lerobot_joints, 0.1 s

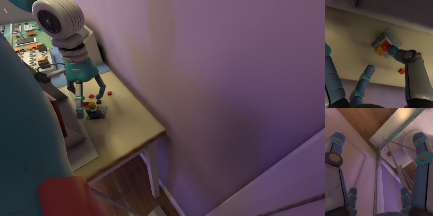R joints 11 39 -86 97 -164 60 172, 122 -221 671, -1 0 -100, 0 100 0, 126, tips 0 -73 123, 72 0 123, 0 72 123, -72 0 123. L joints 18 96 -69 128 59 -51 14, 198 462 902, -5 4 -100, -80 60 7, 34, tips 0 28 127, 96 0 108, 0 -19 123, -96 0 108. Torso joints 591. Base. Head 47 45. Camera 132 60 1187, 48 52 -71, 73 -68 0
{"right_j1.pos": 11.3, "right_j2.pos": 38.7, "right_j3.pos": -86.0, "right_j4.pos": 97.3, "right_j5.pos": -164.0, "right_j6.pos": 60.0, "right_j7.pos": 171.9, "right_grip.pos": 100, "right_thumb_x.pos": 0.0, "right_thumb_y.pos": -72.6, "right_thumb_z.pos": 123.2, "right_index_x.pos": 72.4, "right_index_y.pos": 0.0, "right_index_z.pos": 123.3, "right_middle_x.pos": 0.0, "right_middle_y.pos": 72.4, "right_middle_z.pos": 123.3, "right_ring_x.pos": -72.4, "right_ring_y.pos": 0.0, "right_ring_z.pos": 123.3, "left_j1.pos": 18.3, "left_j2.pos": 96.2, "left_j3.pos": -68.9, "left_j4.pos": 128.1, "left_j5.pos": 59.1, "left_j6.pos": -50.8, "left_j7.pos": 13.8, "left_grip.pos": 27, "left_thumb_x.pos": 0.0, "left_thumb_y.pos": 28.4, "left_thumb_z.pos": 127.4, "left_index_x.pos": 96.1, "left_index_y.pos": 0.0, "left_index_z.pos": 108.3, "left_middle_x.pos": 0.0, "left_middle_y.pos": -19.3, "left_middle_z.pos": 123.4, "left_ring_x.pos": -96.5, "left_ring_y.pos": 0.0, "left_ring_z.pos": 108.4, "t1.pos": 590.6, "forward.pos": 0.0, "left.pos": 0.0, "turn_left.pos": 0.0, "pan.pos": 47.0, "tilt.pos": 44.9}

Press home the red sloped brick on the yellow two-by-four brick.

{"right_j1.pos": 11.4, "right_j2.pos": 38.6, "right_j3.pos": -86.0, "right_j4.pos": 97.2, "right_j5.pos": -163.9, "right_j6.pos": 60.0, "right_j7.pos": 171.9, "right_grip.pos": 100, "right_thumb_x.pos": 0.0, "right_thumb_y.pos": -72.5, "right_thumb_z.pos": 123.2, "right_index_x.pos": 72.3, "right_index_y.pos": 0.0, "right_index_z.pos": 123.3, "right_middle_x.pos": 0.0, "right_middle_y.pos": 72.3, "right_middle_z.pos": 123.3, "right_ring_x.pos": -72.3, "right_ring_y.pos": 0.0, "right_ring_z.pos": 123.3, "left_j1.pos": 16.9, "left_j2.pos": 98.8, "left_j3.pos": -69.9, "left_j4.pos": 123.3, "left_j5.pos": 62.9, "left_j6.pos": -42.6, "left_j7.pos": 2.2, "left_grip.pos": 22, "left_thumb_x.pos": 0.0, "left_thumb_y.pos": 20.4, "left_thumb_z.pos": 124.3, "left_index_x.pos": 96.2, "left_index_y.pos": 0.0, "left_index_z.pos": 108.2, "left_middle_x.pos": 0.0, "left_middle_y.pos": -18.3, "left_middle_z.pos": 123.4, "left_ring_x.pos": -96.6, "left_ring_y.pos": 0.0, "left_ring_z.pos": 108.6, "t1.pos": 590.9, "forward.pos": 0.1, "left.pos": 0.0, "turn_left.pos": 0.0, "pan.pos": 46.9, "tilt.pos": 44.9}
